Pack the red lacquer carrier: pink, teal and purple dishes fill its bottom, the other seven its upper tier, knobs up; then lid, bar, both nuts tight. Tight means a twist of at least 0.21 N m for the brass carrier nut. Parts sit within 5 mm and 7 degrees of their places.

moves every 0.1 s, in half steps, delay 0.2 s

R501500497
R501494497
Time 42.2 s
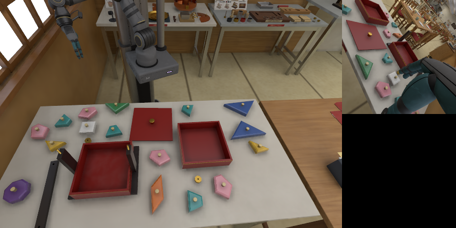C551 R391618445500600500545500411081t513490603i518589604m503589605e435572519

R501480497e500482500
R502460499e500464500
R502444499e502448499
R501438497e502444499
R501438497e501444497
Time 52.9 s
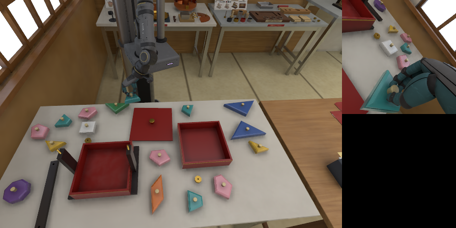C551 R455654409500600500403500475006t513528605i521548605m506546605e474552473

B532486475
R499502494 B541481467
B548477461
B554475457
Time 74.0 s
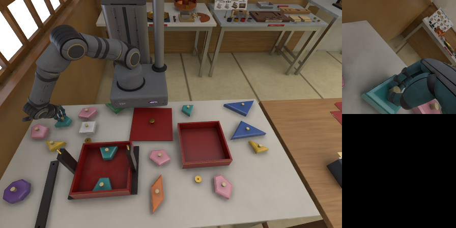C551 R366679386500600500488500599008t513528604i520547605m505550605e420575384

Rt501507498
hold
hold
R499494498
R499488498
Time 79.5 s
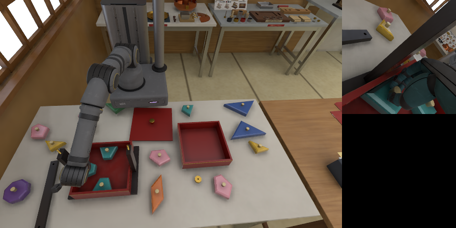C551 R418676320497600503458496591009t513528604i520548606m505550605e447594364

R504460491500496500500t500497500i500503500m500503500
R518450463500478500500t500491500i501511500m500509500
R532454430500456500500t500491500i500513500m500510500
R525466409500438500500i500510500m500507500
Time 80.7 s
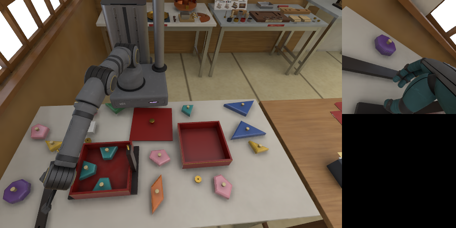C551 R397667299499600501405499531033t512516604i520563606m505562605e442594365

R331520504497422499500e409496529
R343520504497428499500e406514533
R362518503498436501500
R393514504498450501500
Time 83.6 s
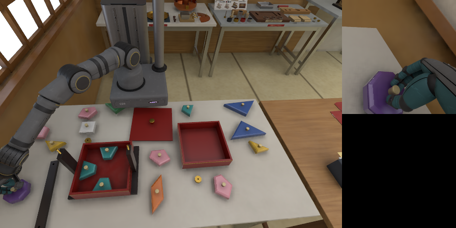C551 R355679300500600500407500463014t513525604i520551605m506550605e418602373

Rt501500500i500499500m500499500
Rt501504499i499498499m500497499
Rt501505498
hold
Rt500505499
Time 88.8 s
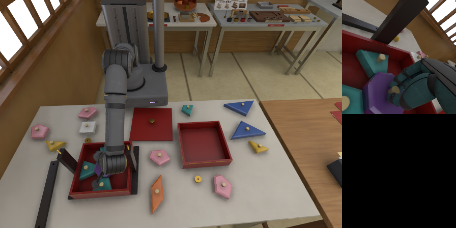C551 R437674322494600504427493568007t513528604i520547605m505547605e461584368

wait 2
R500498500
hold
Rt500507498
hold
R500500500t500506499i499496499m500497499
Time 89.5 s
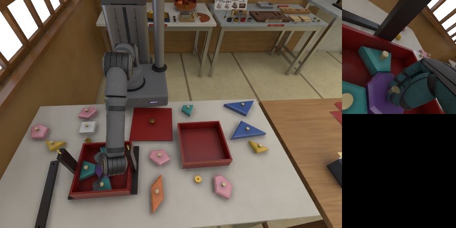C551 R437676322494600503427494568007t513528604i520547606m505547605e461584368

R498502501500502500500t500502499i500498499m500499499
R498504501500504500500t500499500i500501500m500501500
R498502501i500501500m500501500
R499500498502504499500t500498500i500502500m500502500
R499484498t500497500i500502500m500503500
R502464495500500500500t500494500i500505500m500505500
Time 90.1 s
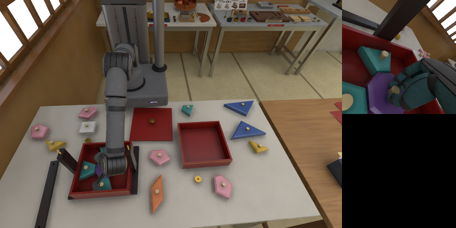C551 R437676322494600503429494570009t513527604i520549606m505548606e461585368

R520450471500486500500t500489500i500511500m500512500
R543450442500468500500i500512500m500512500
R580460422500444500500t500495501i500508500m500508500
R613472420500426500500
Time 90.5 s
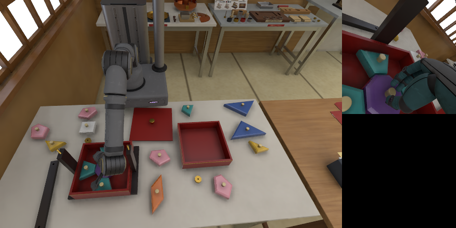C551 R439670320495600504426494567025t512519604i520557606m505557606e462583368

R642482434499412498500
R654492452499404498500t500501500
R661498473498400496500
R664504487498400496500
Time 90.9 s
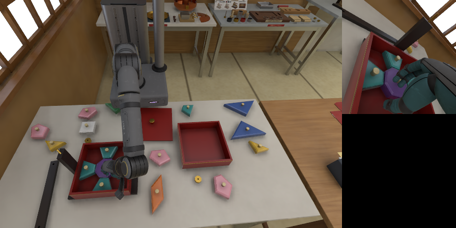C551 R457666307494600501405494532034t512516605i520562606m505562606e472585370

R665506496500400496500e550474537
R662508500501400497500e542478534
R661510503503398496500
R659510504503398496500
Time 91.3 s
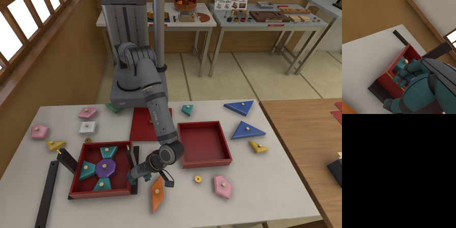C551 R481666305496600499402495482033t512516605i520562606m505562606e480582375

R659510504503400496500
R659510502501400497500
R657510503501400497500
R657510503503398496500
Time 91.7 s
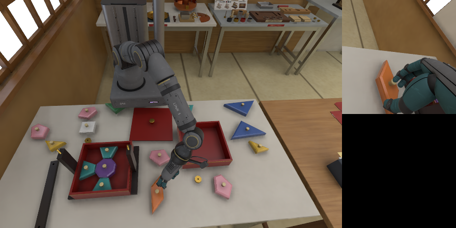C551 R511668305498600499433498426033t512516605i520562606m505562606e487581380

R656510501503400496500
R656510501501400497500
R644508501501408497500
R628508500501418497500
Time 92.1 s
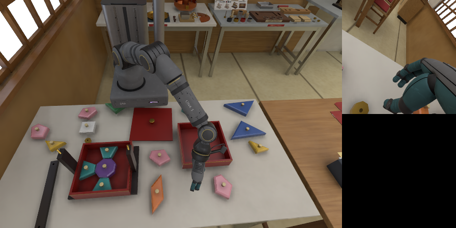C551 R537670306499600500484500401033t512516605i520562606m505562606e491586379

R597506497499436498500
R569504496499452498500
R538502495499472498500
hold
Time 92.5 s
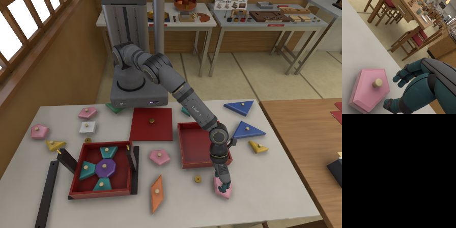C551 R558672306499600500529500404033t512516605i520562606m505562606e493596377

R505500497
hold
hold
hold
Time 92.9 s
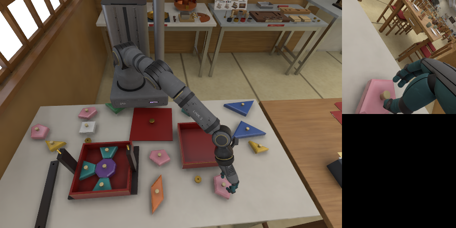C551 R562672306499600500537500407033t512516605i520562606m505562606e493598376

R496518500t500505500i500494500m500495500
R494536501t500506500m500494500
R495542503t500506500i500493500m500494500
R496534500t500505500i500493500m500494500
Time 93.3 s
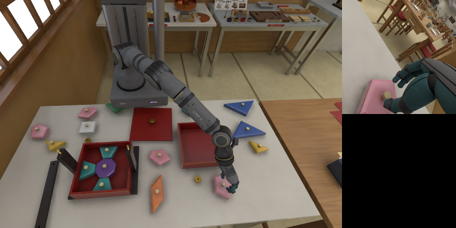C551 R562675306500600500537500407026t512520605i520558606m505559606e493600376

R497520499t500505500i500493500m500494500
Rt500505500i500493500m500494500
Rt500505500i500493500m500494500
Rt500506500i500493500m500494500
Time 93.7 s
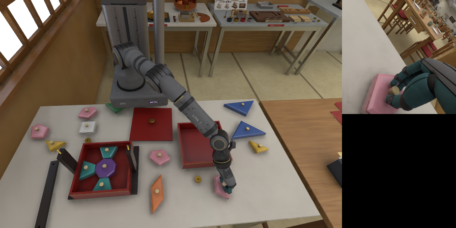C551 R562679306500600500537500407014t513525605i520551606m505552606e494602376

Rt500502499i500494499m500498499
Rt501506498i499496498m500498498
Rt501510496i498496497m500496497
Rt501509497i498498498m500497498
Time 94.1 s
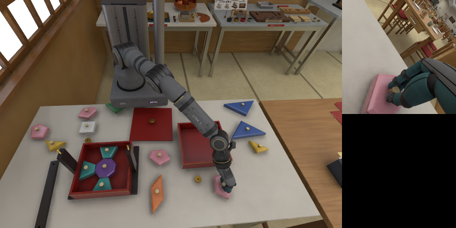C551 R562679306500600500537500407008t512527605i521545606m505549606e494603376

Rt501506498m500497499
hold
hold
hold
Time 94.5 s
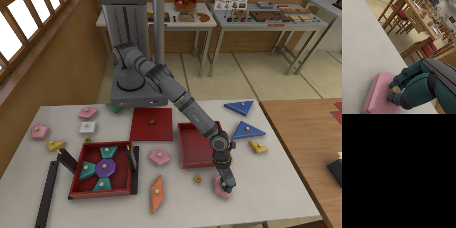C551 R562679306500600500537500407007t513528604i520547605m505549605e494603376

hold
R498496501t501507498
hold
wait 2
R498492501t500507498i499496499m500496498
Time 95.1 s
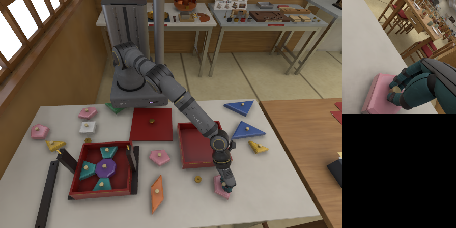C551 R562679306500600500537500407007t513528604i520547605m505549605e494602376

R498486501
R497466499
R495448498500498500500t501508498
R478436489500492500500e468454488
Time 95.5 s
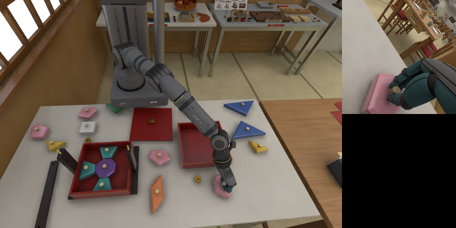C551 R562677306500600500537500407007t513528604i520547606m505549605e494601376

R457432476500486500500
R422430458500474500500i499495498
R393428447500466500500
R368432447499460498500
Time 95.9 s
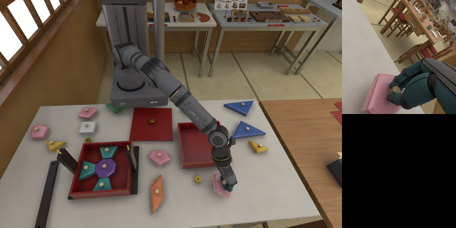C551 R556667303500600500543500410007t513528604i520547606m505549605e487593374

R351440454499460498500
R343454472499466498500
R337466489499472498500e345466496
R332476506499476498500
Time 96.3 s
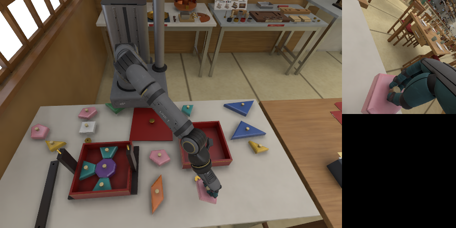C551 R533658295500600499561499421007t513528604i520546605m505549605e465584369

R331482515499480498500
R331488524499484498500
R332490526499486498500
R333496528501486497500
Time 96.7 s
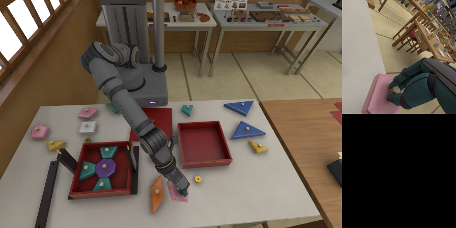C551 R506655296501600498570498429007t513528604i520546605m505549605e440579371

R332502531502488499500t500508498i500497499
R333510532502488499500e376534561
R339516536500488500500e385542565
R355522539500490500500
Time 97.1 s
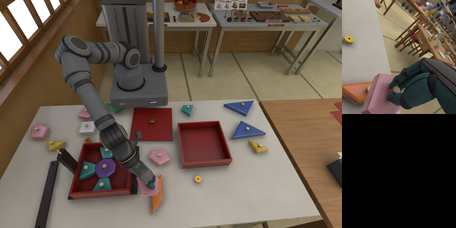C551 R479655301502600498575497434007t513528604i521546605m505549605e419581380

R374526537502492499500
R405524531502494499500
R436518524
R465510515
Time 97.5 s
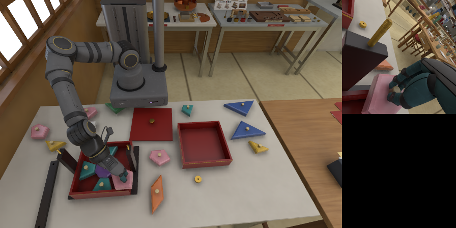C551 R459658307502600498578497438007t513529604i521546605m505549605e407586388

R483504507500498500500
hold
hold
hold
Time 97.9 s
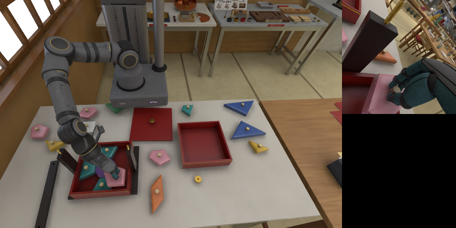C551 R453660309503600498579497439007t513529604i521546605m505549605e402589393

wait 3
R502500499
hold
hold
R500500500
hold
hold
R501514502501502502500
R503528501499502503500
R506538499
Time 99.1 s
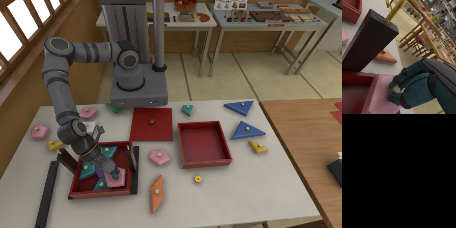C551 R453660309502600498579497439007t513529604i521546605m505549605e402589392

R509540495
R509538495
R504536495
R504538498
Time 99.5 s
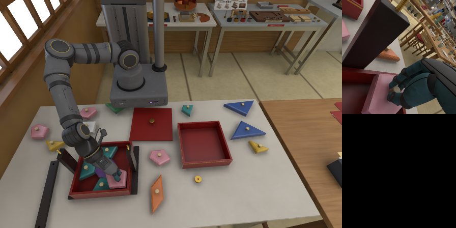C551 R454666309501600498579498439007t513529604i521546605m505549605e403591390

R500540500
R500536500
R500532500
hold
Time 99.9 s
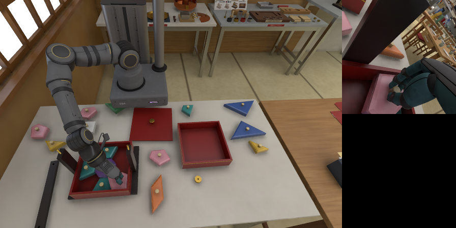C551 R454673308501600498579498439007t513529604i521546605m505549605e403594388

R500510500
hold
hold
R500504500500502500500t501504499i499498500m500497499
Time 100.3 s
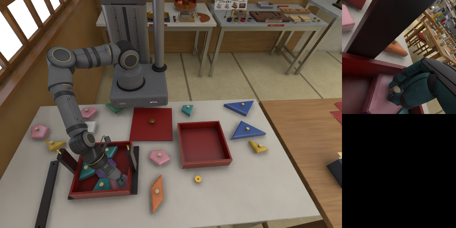C551 R454676308501600497579497439006t513529604i521546605m505549605e403595388

Rt500499500i500499500m500499500
R500502500500504500500i500501500m500501500
R500498500500504500500t500498500i500502500m500502500
R500480500500504500500t500497500i500503500m500503500
R504454500500506500500t500496500i500503500m500503500
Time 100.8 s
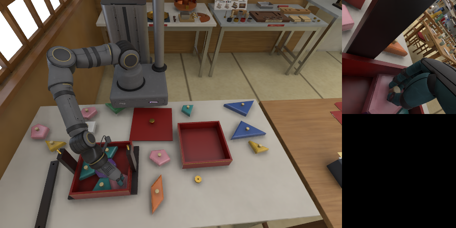C551 R454676308501600497578498438008t512528604i521547606m505550606e404595388

R518422499500514500500t500491500i501511500m500509500
R533398498500524500500t500490500i499514499m500510499
R551376497500536500500t500493500i499511500e560382517
R563362495502544499500i499505500e587366525
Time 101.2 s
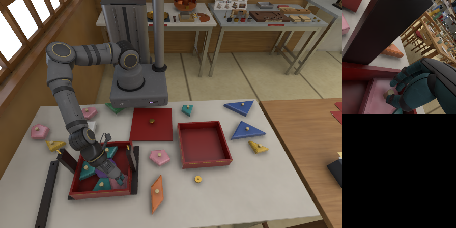C551 R456668308501600497575497433022t512521605i521555606m505557606e406585389

R572354497502550499500m500501500e608364534
R576352497502552499500e623374542
R578362501502556499500e631392547
R577382508503560501500e633412550
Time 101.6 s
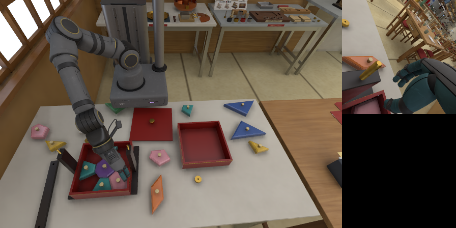C551 R464649308500600498559498419033t512516604i520562606m506562605e417569392

R578420521503564501500
R574464535502568499500
R567520552499566498500
R559566566499562498500
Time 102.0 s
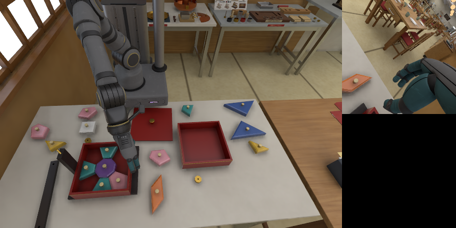C551 R477629309499600500529500404034t512516604i520562606m506562605e438553400

R548604574499552498500
R541628578499544498500e540514469
R533640577499536498500
R530640575499530498500
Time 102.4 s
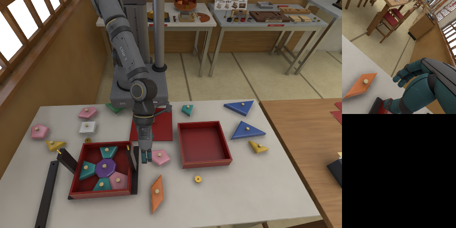C551 R488639320499600500491500400034t512516604i520562606m506562605e455550402

R525628571499524498500
R520612562499520498500
R514588547500514500500
R511562533500510500500
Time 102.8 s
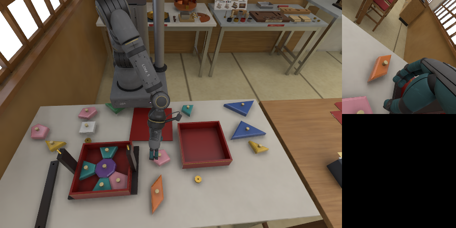C551 R493662332500600500475500403034t512516604i520562606m506562605e460556392

R505536518
R502516508
hold
hold
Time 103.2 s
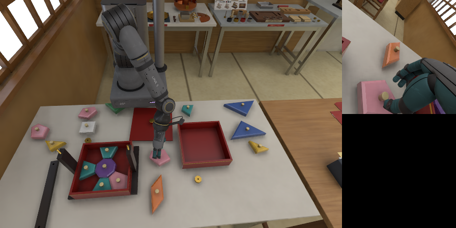C551 R494672338500600500469500405034t512516604i520562606m506562605e463560387

hold
R497518499t501506500i500494500m500496501
R496536500
R496542500i500493500m500495500
R497534499t500504500i500493500m500494500
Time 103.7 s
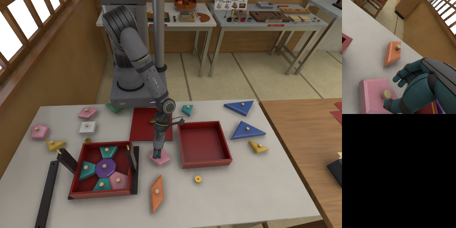C551 R494673338500600500469500405029t513519605i520559606m505561606e464561385

R500520500t500504500i500493500m500494500
Rt500504500i500493500m500494500
Rt500504500i500493500m500494500
R497500499t500504500i500493499m500494499
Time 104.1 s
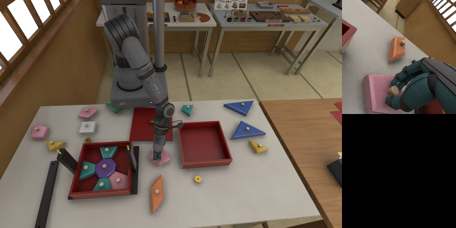C551 R494679338500600500469500405016t513524605i520551606m505554606e465564382

Rt500505500i499499499m500494499
Rt500502499i499497499m500499499
Rt500506498i499496499m500498499
Rt500508497i499494498m500497498
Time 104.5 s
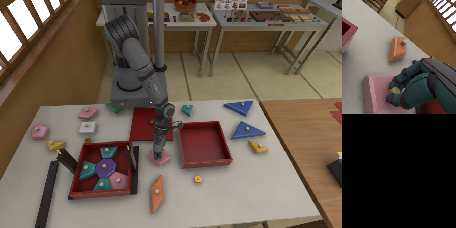C551 R494679338500600500469500405009t513526605i520547606m506549606e465564382

Rt500506498i499496499m500497499
hold
hold
R499494498t501506499
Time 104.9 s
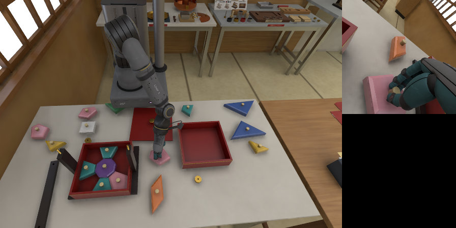C551 R494679338500600500469500405008t513527604i520546606m506549605e465564382

R499488498
R500468500
R499446498t501507498
R494420489500496500500
